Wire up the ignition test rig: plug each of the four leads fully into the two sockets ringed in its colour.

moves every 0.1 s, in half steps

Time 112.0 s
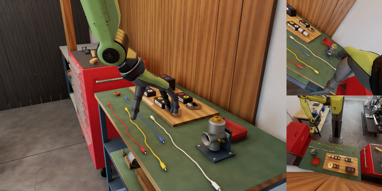C522 R504571390500600500591500542096t515488623i521606624m504606625r487607622e464458352

hold
Rm500498500
Ri498500500m500481499r500489501
Ri496500500m500456485r500458494
Ri495500500m502444462r502436467
Rm502457456r503448447
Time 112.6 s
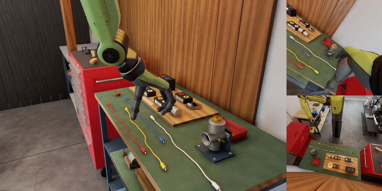C522 R504571390500600500591500542077t515488623i517605624m505554601r488552605e464458352

Ri498500500m502481467r502476456
Rr501496477
Rm500499493r500499493
Rt500501500i499499500m500500496r500500495
R495498481502500499500t500509501i499491501
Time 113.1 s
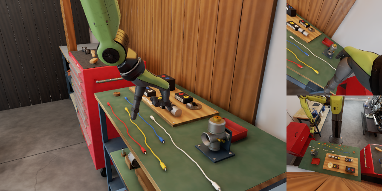C522 R504571389500600500590500543070t515489623i515604624m506544575r490540567e464458352

R487498453507502496500t500512501i500489501
R478500435511504494500t500514500i500485497
R469504435514502491500t500512494i500487490
R462510445514502491500t500513487i501485483
R457516460516502492500t500512484i501489486
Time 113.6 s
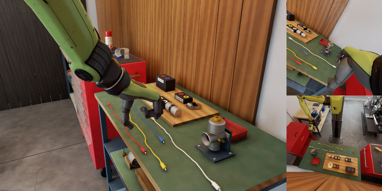C522 R497572375507599511591489540036t515510616i516580612m506544575r490540566e453469321

R454520476517502489500t501510487i502490492
R453522487515500487500t501513493i501490498
R453524497515500487500i501489500
R454524507515502487500t501511499i500495500
R457528517514502486500t501504500i500499500
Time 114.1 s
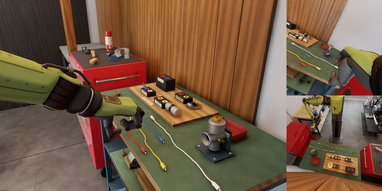C522 R486578374518595524589474536014t517526606i517567608m506544575r490540566e428501296

R458530524513502484500t500502499i501494497m500500498r500500498
R462534529510504487500t500495500i501498500m500500499r500500499
R462540532507504486500t500501500i500498500e384652536
R466546534503504487500t501505499i501496499
R468548540500504487500t501514495i502488494m500500497r500500498
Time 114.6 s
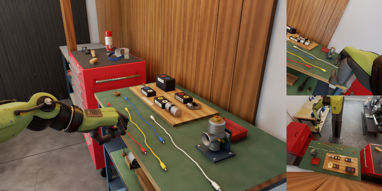C522 R477588382531591529586461531009t517529606i518563607m506544573r490540565e398541301

R475548542495502488500t500501500i500499500m500500501r500500501
R480542545490500488500i499505502
R495536538483498488500m500500502
R509534526475496489500m500500501
R522530511467494491500
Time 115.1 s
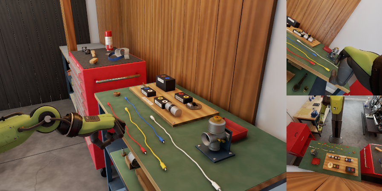C522 R476598391540590516582457539011t517529606i518565607m506544574r490540566e380565325

R532524492462494495500
R539518478462494498500
R541514468462496501500
R542512463461496504500
R541512458461498506500
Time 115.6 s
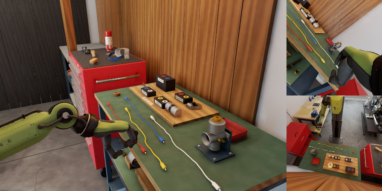C522 R486603383539591486580474555011t517528606i518565607m506544574r490540566e388569332

R540512454461500509500
R540510451462502511500
R537508451465502514500
R533506452467504514500
R530504457472504513500
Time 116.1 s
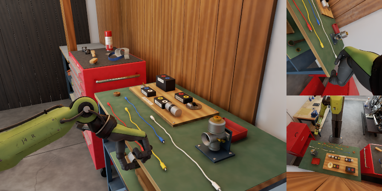C522 R495605370529586458582501557011t517528606i518565607m506544574r490540566e400569334

R523504462478502511500
R514502476485502507500
R505500488
hold
R500498500
hold
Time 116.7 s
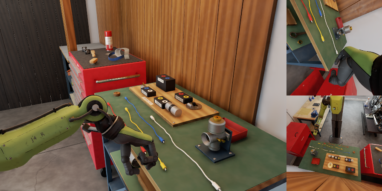C522 R497605365524583450582509556011t517528606i518565607m506544574r490540566e405569335

B500500505
B500500517
B500500528
R501500504 B500500527
B501500515
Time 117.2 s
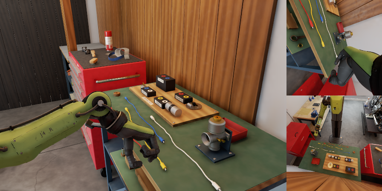C522 R499605374528583452579509561011t517528606i518565607m506544574r490540566e409569338

R499500498 B506500513
B514500524
R501500502 B524501541
B532502555
R506502511498500501500 B538502565
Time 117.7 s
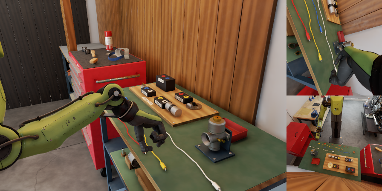C522 R508605395533583456571509569011t517528606i518565607m506544574r490540566e424569349

R504502507 B541503571
B542503573
B540503571
B537502564
B531502554
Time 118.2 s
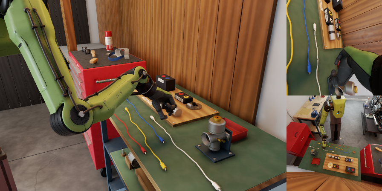C522 R523606447543583465552510585011t517528606i518565607m506544574r490540566e452569381

B524501542
R496498495 B515501526
B506500510
R498498491
hold
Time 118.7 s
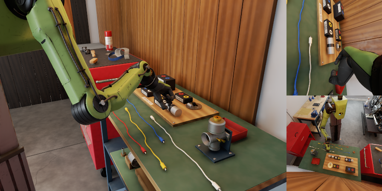C522 R524605464546583468544510589011t517528606i518565607m506544574r490540566e459569393

hold
hold
R501502504498500501500
R497506505491496502500
R494514508484492506500
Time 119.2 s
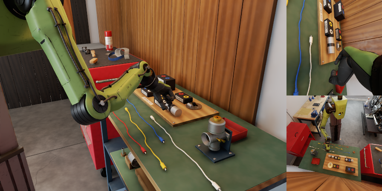C522 R524606464545583467543512589011t517528606i518565607m506544574r490540566e459569394

R492520515476490509500
R493522519471486511500
R493520519469484513500
R493520516469484516500
R493518514470482517500
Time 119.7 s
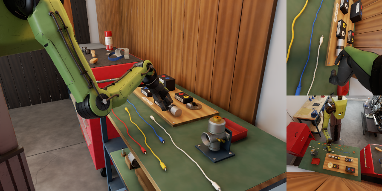C522 R522611467542578453529538588011t517528606i518565607m506544574r490540566e458572408

R495518512470482517500
R496516511471482519500
R496514511473482520500
R495512509473480520500
R495510507474480522500
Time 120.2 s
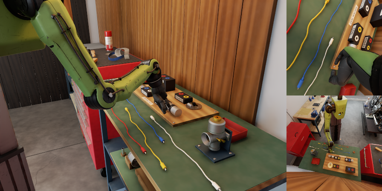C522 R521615469538571440506563578011t517528606i518565607m506544574r490540566e461571423

R497510505477480522500
R497510505477480522500
R497508503478480524500
R498506501476480525500
R497504500478480526500
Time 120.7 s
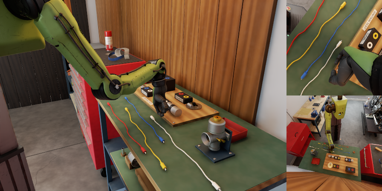C522 R520617470536565432478576561011t517528606i518565607m506544574r490540566e465567434

R497504497479480525500
R496504495480482527500
R496502493480482527500
R497502490483480527500
R497502487485480528500
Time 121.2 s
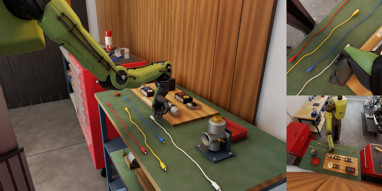C522 R519618468533561428451576542011t517528606i518565607m506544574r490540566e470562443

R497502487485480528500
R496500485486480530500
R496500483487480531500
R495500478487480531500
R494500477490482532500
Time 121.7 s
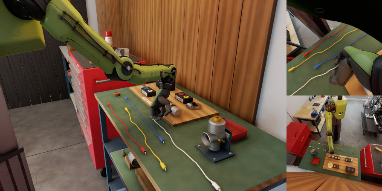C522 R518618463529560426425563521011t517528606i518565607m506544574r490540566e475555449

R492502475491482533500
R492500475494482534500
R491500474496480532500
R493502472497480534500
R491504471500482534500
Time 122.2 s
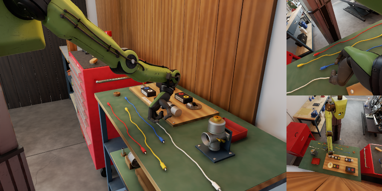C522 R516618457524564427408538504011t517528606i518565607m506544574r490540566e480549453

R490504472501480533500
R489508471503480532500
R490512472506478532500
R491514474509478529500
R493516482510476525500
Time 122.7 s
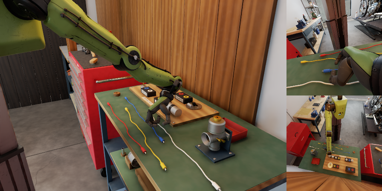C522 R513621450517573434402511486011t517528606i518565607m506544574r490540566e482547453

R496518485512476524500
R499516493513478518500
R502512496510484512500
R500508500508490506500
hold
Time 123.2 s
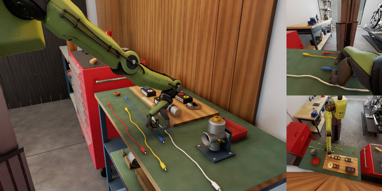C522 R513625448516582444404499471011t517528606i518565607m506544574r490540566e480551450

hold
R500500500
hold
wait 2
R501502489497500500500
R502506477498500501500
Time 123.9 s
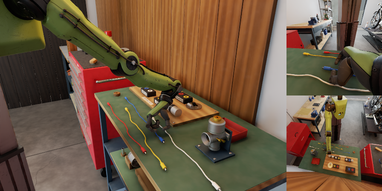C522 R513626447516581444405499470011t517528606i518565607m506544574r490540566e480551449

R500514469501494507500
R497518468503488513500
R498522473506486508500
R500524482506490498500
R500522490505494493500
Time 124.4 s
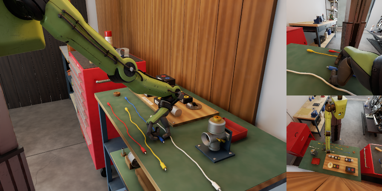C522 R513631440518584449408496462011t517528606i518565607m506544574r490540566e478556444

R499518496504498492500
hold
R499508498500500497500
R499508498
Rt499500502i499500501
Rr501500500
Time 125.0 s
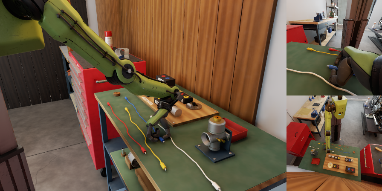C522 R513632441520584450408499461010t518529605i518565607m506544574r490540566e477557442

hold
hold
Rt498498501
hold
R497506500i499500501
R497504500499500498500r500499500
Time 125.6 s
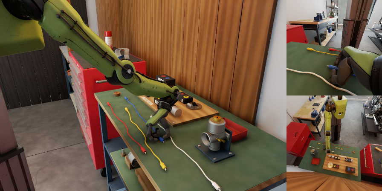C522 R513632441520584450408499461010t518529606i517565607m506544574r490540566e477557442

hold
hold
R499504498r500500499
Rt497498501i499500501
hold
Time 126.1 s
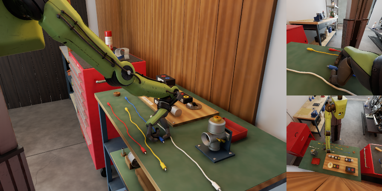C522 R513632441521584450408500461010t518529606i518565608m506543574r490540566e476558441

hold
hold
R499504498t499501500i500498500
Rt500506497i501493497m500500497r500501498
R499504498500500503500t501511496i502489495r500500497
Rt501512495i502489495m500500497
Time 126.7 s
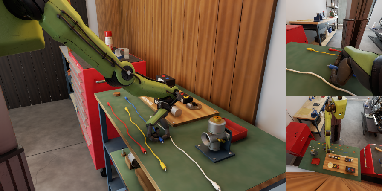C522 R513632441520584450408499461002t518534604i519559606m506543572r490540564e476558441

R500502497500500500500t501509497m500500497r500500497
Ri501493497m500500497r500500497
Rt501508497i501492497m500500497
Rt501508496i502491496m500500497r500500497
Rt501509496m500500497
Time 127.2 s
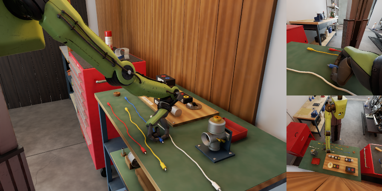C522 R513632441520584450408499461000t518536605i518558606m506543568r490540560e476558441

Ri502490496m500500497r500501497
hold
Rm500501498r500501498
R499498498498500504500
R499490498498502510500
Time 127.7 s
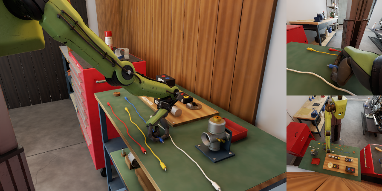C522 R513632441520584450408498461000t518536605i519558607m506544564r490541557e476558442

R499482498493506511500m500501499r500501499
R497474503489514506500t501506497i501494496
R503466513488520495500t501503499i500496498m500501499r500501499
R517456527489522483500m500500499
R530458540494522474500r500501500
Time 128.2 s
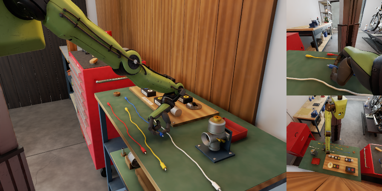C522 R514624442513580441404496473001t518536606i519558607m506545563r490543556e482549448

R538466546502518467500t501505498i501495497
R537478547505512465500
R531488544509508464500
R523494541512504464500
R516498538513502463500
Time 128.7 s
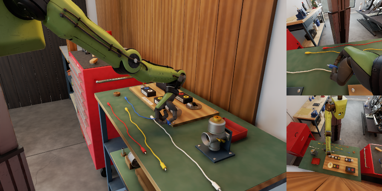C522 R524619454531576443405527485001t518536606i519558607m506545562r490543556e481550448

R508496532516502463500
R503492529517500465500
R495488525522498467500
R489482522523498468500t500506498i501494497
R483474517523498468500t500505498
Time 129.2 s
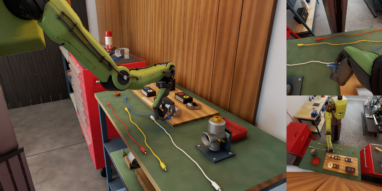C522 R524616462554572455418557492001t518536606i519558607m506545562r490543556e471563438

R477466514524498470500
R471460509525498471500t501506497
R465452505527498473500t501507497i501493496
R461444504530498473500t501508496i501492495
R460436502531498474500t502509496i502491495
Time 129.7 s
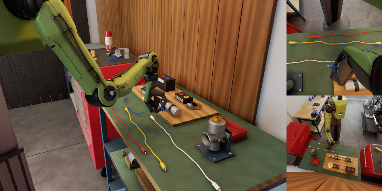C522 R517605465572564472435576507001t518536606i518558607m506545562r490543556e460572424

R457430502532498476500t501511495i502490494
R456426503532498479500i502489494
R456424510533500480500t501511494
R458422519536500483500
R469434531535502486500
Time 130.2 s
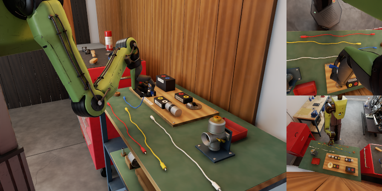C522 R506585468584554491451581530000t518536606i518558608m506545562r490543556e451575414

R484452547535506492500
R508476550533512493500
R530494545532516492500t501507496i502492495
R543506537531520490500t501506497i501493496
R554508533531522490500t501507496i502492495
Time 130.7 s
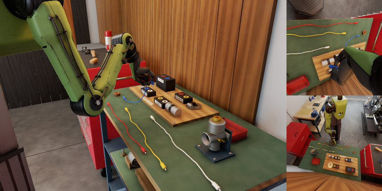C522 R510579479587549496462572558000t518536606i518558608m506545562r490543556e451575417

R555508532532520492500t502509496i502491495
R554508531529518491500t501510495i502490494
R547508526526514494500t502511494i502489493
R541506518522512495500
R527504511515508496500
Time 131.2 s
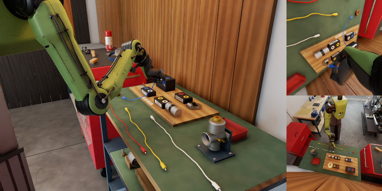C522 R523581486589544493478557579000t518536606i520558608m506545562r490543556e456574415

Rt501507496i500492495
R501500502502500499500t501504498i500494497
hold
Ri501495497
R498500501
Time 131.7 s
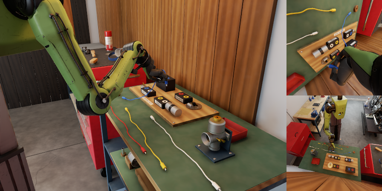C522 R524581486590544493479555581001t518536606i519558608m506545562r490543556e456573414

B501500507
B502500521
B503500538
R499500506 B504500552
B505500563
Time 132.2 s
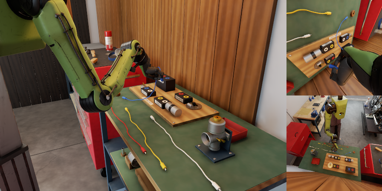C522 R519581500590544502472555579001t518536606i518558608m506545562r490543556e457573422

R498500504500500500500 B506500571
B507500575
B507500576
B507500573
B506500567
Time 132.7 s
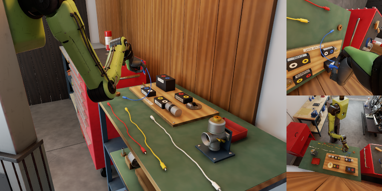C522 R496581537586544525452555568001t518536606i518558608m506545562r490543556e457573445

B505500557
B504500544
R500498497 B503500529
R500500497 B501500513
R502500496
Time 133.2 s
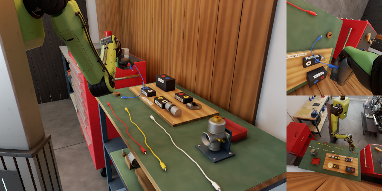C522 R480581553582544537443555561001t518536606i518558608m506545562r490543556e455573457

hold
hold
hold
hold
hold
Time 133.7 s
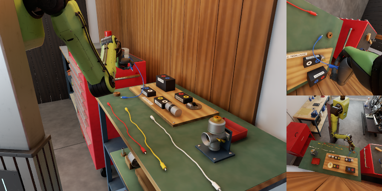C522 R481581553582544537443555561001t518536606i518558608m506545562r490543556e455573457

hold
hold
R506496508506502501500
R513492515513506503500
R522488523517508504500
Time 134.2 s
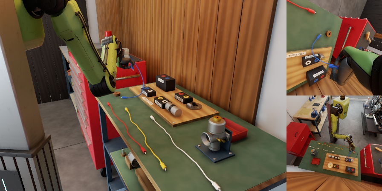C522 R482580554582543537444552564001t518536606i518558608m506545562r490543556e456573457

R529486528522510505500
R537484535528512508500
R542484538532512510500
R546492540533512512500
R548506539533510514500t500505498i501494497
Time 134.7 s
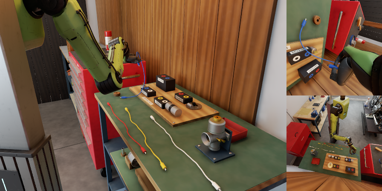C522 R492577563583540539448530580001t518536606i518558608m506545562r490543556e463570458

R547536531528508515500t500506497i501493496
R542566525522506518500t501508496i502492495
R533590514517504517500t501509496i502491495
R521598506511502517500t501510495i502490494
R510598500509502514500t501511495i502489493
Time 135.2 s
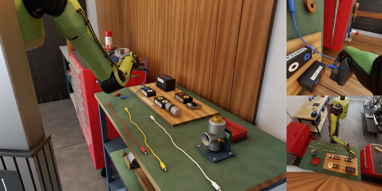C522 R502594569579545542451506587000t518536606i519558608m506545562r490543556e465569456

R506588498507500512500
R500572497505500509500t501507497i502492495
R499554498t500504498i500494497
R497530500
hold
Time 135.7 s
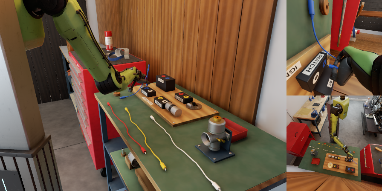C522 R503611568576548543451500587001t518536606i519558608m506545562r490543556e462571458

hold
hold
hold
R500500500
hold
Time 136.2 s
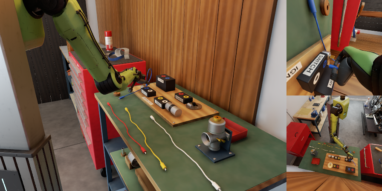C522 R502611568576548543450500587001t518536606i518557608m506545562r490543556e462571458

hold
hold
hold
hold
hold
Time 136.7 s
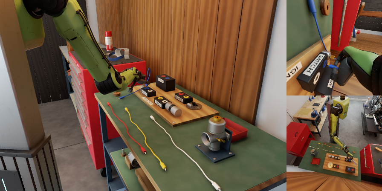C522 R502611568576548543450500587001t518536606i518557608m506545562r490543556e462571458

R497502500502498499500
R494506499503496497500
R494510499
R497510500
R498508501
